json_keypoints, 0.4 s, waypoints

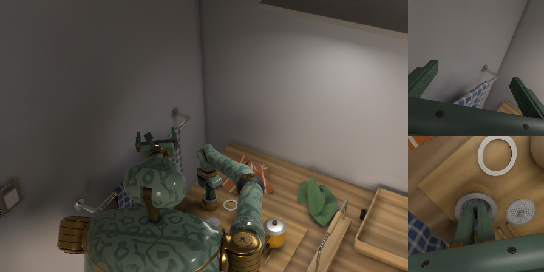R 599 -56 70, 0 -1 -100, -71 -70 1, 7. L 522 112 431, 95 29 -7, 29 -96 2, 110. Base. Camera -824 -339 1546, 76 16 -63, 17 -98 -4
{"right": {"points": [600.0, -54.2, 189.5, 609.1, -46.2, 69.4, 589.8, -65.2, 69.7]}, "left": {"points": [407.6, 77.6, 440.0, 541.1, 50.1, 432.6, 503.2, 174.4, 430.2]}, "base": [0.0, 0.0, 0.000]}

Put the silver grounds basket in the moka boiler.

{"right": {"points": [599.8, -54.4, 184.9, 617.1, -39.1, 64.8, 582.8, -72.9, 65.2]}, "left": {"points": [407.5, 77.7, 439.9, 541.0, 50.2, 432.5, 503.2, 174.5, 430.1]}, "base": [0.1, -0.2, 0.001]}
